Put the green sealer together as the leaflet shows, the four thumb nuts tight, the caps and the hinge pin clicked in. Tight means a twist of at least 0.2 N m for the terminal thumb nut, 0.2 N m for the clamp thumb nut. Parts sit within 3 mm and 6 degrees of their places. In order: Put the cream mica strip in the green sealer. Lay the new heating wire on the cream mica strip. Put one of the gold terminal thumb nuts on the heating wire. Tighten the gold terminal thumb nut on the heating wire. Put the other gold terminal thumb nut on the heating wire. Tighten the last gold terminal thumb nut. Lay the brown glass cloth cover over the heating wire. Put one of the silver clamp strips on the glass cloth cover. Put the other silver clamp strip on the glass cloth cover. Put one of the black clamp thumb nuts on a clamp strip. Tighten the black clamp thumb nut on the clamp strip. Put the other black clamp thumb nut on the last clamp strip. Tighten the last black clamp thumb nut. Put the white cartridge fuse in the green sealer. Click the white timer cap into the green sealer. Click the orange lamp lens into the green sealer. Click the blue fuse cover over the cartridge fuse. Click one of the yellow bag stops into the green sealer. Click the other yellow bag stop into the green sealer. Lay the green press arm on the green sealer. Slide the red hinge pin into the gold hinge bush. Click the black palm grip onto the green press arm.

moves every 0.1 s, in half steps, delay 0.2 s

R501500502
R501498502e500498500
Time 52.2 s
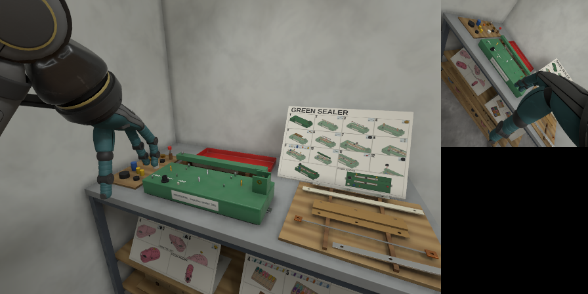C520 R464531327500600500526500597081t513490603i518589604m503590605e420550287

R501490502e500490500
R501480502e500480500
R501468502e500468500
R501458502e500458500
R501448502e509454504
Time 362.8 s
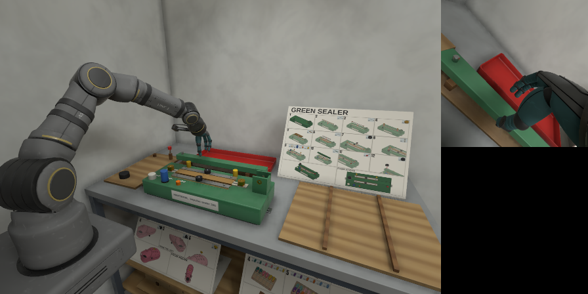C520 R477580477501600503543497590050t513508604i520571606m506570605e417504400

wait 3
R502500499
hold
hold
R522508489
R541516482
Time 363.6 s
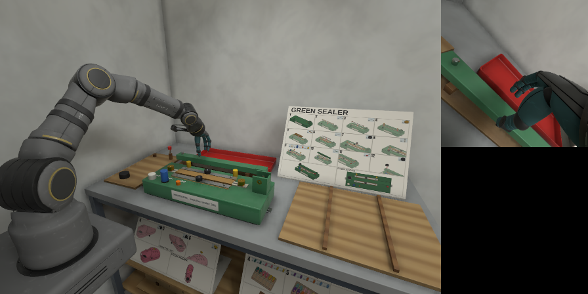C520 R477581478502600504544496590050t513508604i520571606m506570605e416505400

R559522474498502501500
R565524472
R562528474
R554532477e535522504
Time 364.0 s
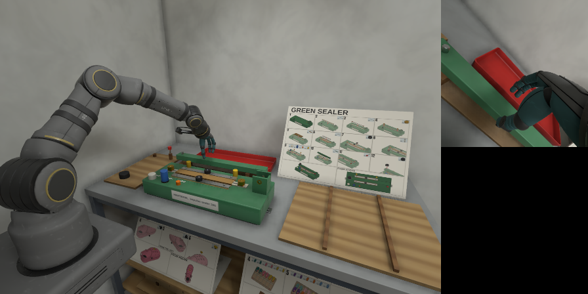C520 R483583475501600503545497589050t513508604i520571606m506570605e420506400

R537538484
R520540490
R508530498
R503516498
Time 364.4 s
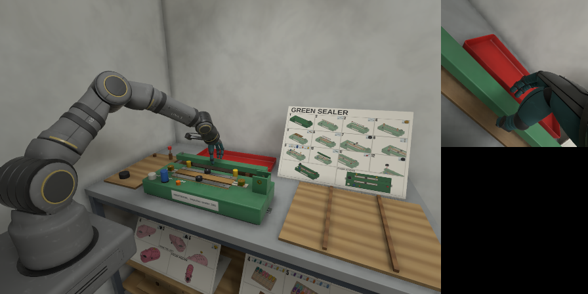C520 R491589472501600503545497589050t513508604i520571606m506570605e426509401

hold
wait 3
Rt500506500i500495500m500495500
hold
Rt500506500m500495500
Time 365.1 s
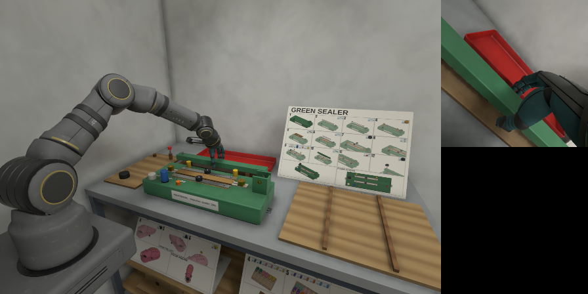C520 R492592471501600503545497589050t513508604i520571606m506570605e427511402

Rt500505500i500495500m500495500
Rt500504500i500495500m500495500
Rt500504500i500494500m500495500
Rt500504500i500494500m500499500
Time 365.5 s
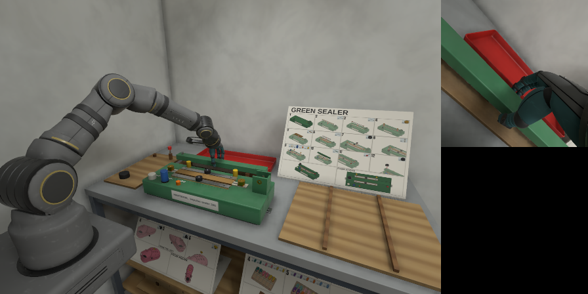C520 R492592471501600503545497589038t513514605i520565606m506564605e427511402

Rt500499500i500499500m500499500
Rt501510498i499494499m499494498
Rt502521494i498489497m499488496
Rt503529490i498484495m499485494
hold
R502488499t503528490i499484496m500485495
R502470499
R500446496t502528490i498484496
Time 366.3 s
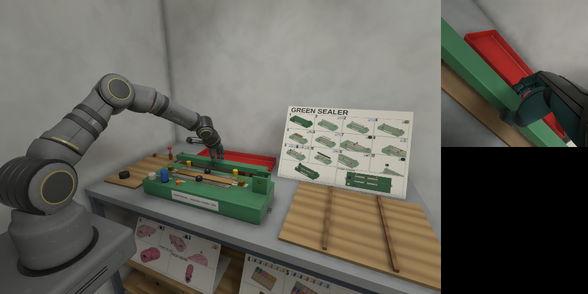C520 R492592472501600503545497589029t513519604i520560605m505561605e427511402

R498426492502500499500
R493416469507500496500
R486418438513498494500
R479426408518498491500e478406403
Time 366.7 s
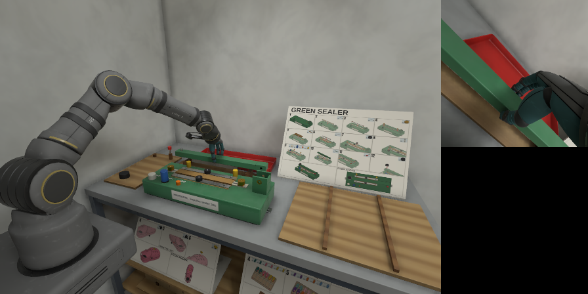C520 R491586471501600503545497589029t513519604i520560605m506560605e426508400

R474434387522496489500e480406383
R470440378523496488500
R471442375524496490500
R471448375524496490500
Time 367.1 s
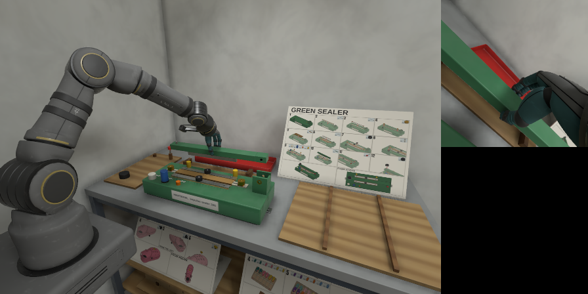C520 R489573459506599512544487589029t512519604i520560605m506560605e422494387

R472452377524496490500
R475476393520496490500
R481510423515496493500
R489532455
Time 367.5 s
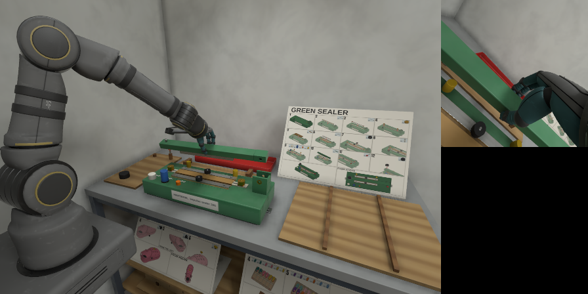C520 R484564440512596526540471587029t512518604i520560605m506560605e417484365

hold
hold
R501502497
hold
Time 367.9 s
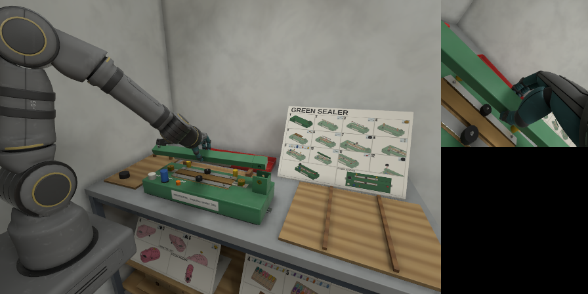C520 R481566430514593533538464586029t512518604i520560605m506560605e416482360

hold
R501506502500504500500t504529490
R499514503500506500500
R499520503500506500500
R501520502
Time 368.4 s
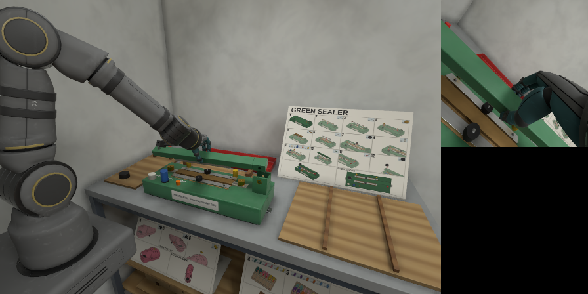C520 R481567429514594533538465585029t512518604i520560605m506560605e416482360

R502516499500504500500
R502512499
R500508500500504500500
R500504500500506500500
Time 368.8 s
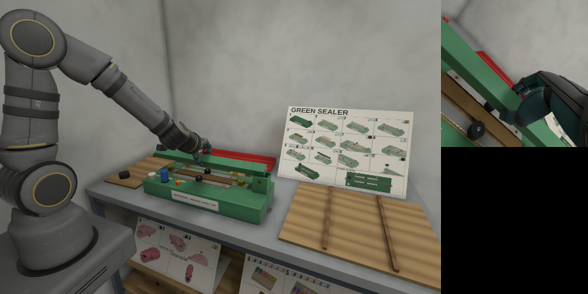C520 R481571430515594532541465584029t513518604i520560605m506560605e417483362

R501500502497508502500
R502500503490508506500
R501498506481506511500
R502500508474504516500
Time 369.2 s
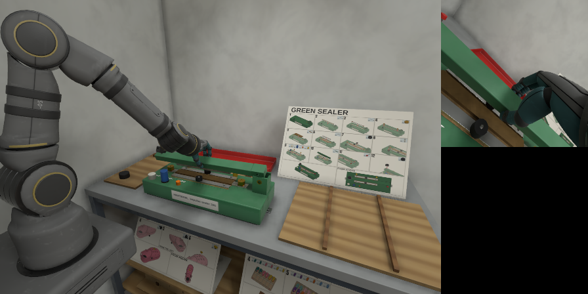C520 R481572430516594531543465583029t513518604i520560605m506560605e417483363

R505500509470502516500
R507502508469502514500
R507506508471500513500
R506510506477500512500
